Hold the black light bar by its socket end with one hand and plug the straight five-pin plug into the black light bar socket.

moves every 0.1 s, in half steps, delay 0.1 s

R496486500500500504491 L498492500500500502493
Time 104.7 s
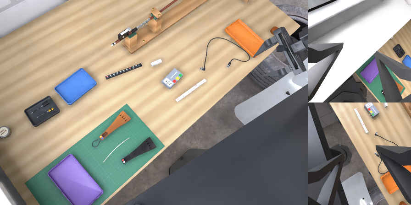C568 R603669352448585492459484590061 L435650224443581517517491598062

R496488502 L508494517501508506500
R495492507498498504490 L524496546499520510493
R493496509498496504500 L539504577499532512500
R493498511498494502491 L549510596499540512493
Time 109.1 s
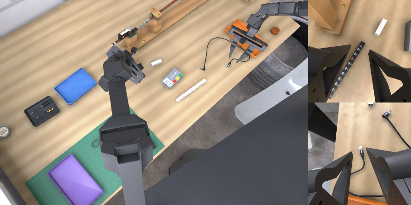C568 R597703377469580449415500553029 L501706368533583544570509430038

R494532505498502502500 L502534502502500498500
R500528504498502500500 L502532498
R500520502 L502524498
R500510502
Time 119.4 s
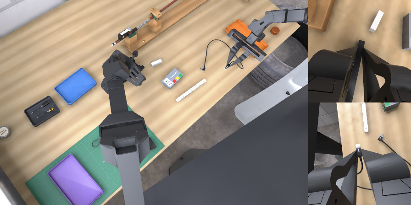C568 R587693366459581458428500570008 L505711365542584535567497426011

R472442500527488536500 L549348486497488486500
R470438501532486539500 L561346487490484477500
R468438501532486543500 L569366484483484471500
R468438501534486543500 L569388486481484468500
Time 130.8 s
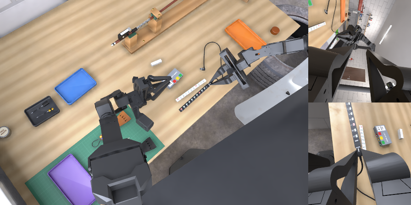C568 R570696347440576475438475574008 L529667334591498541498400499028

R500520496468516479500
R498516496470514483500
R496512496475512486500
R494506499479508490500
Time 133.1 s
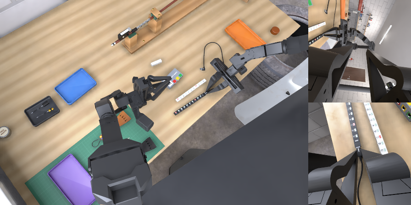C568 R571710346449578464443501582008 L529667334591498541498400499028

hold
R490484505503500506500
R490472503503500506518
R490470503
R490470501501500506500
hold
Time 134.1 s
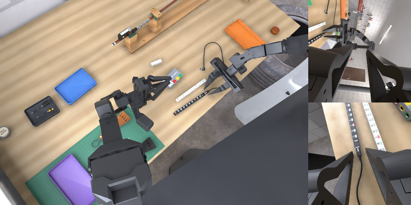C568 R571709346449578464443501582026 L529667334591498541498400499028

R516378517
R530366525
R543364532
R551374532
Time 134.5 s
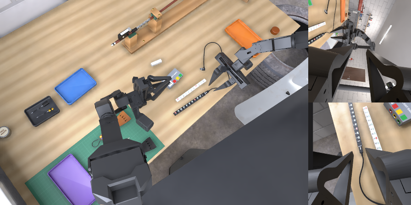C568 R576697348450578463443502582026 L529667334591498541498400499028

R551386530
R542404522
R531420515
R519438508
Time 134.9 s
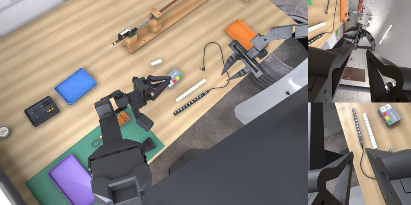C568 R583686352449578463443501582026 L529667334591498541498400499028

R510450505
hold
hold
hold
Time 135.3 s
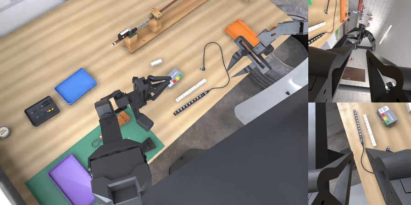C568 R585684352449578463442501582026 L529667334591498541498400499028

hold
R498464502503502508500
hold
hold
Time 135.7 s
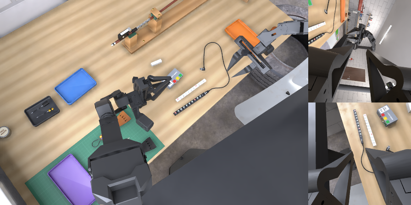C568 R585684352449578463443501582026 L529667334591498541498400499028

hold
hold
hold
hold
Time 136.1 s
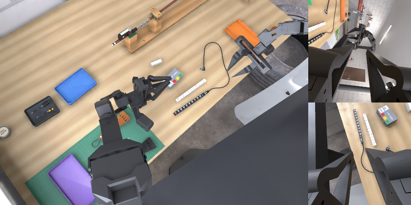C568 R585684352449578463443501582026 L529667334591498541498400499028

done
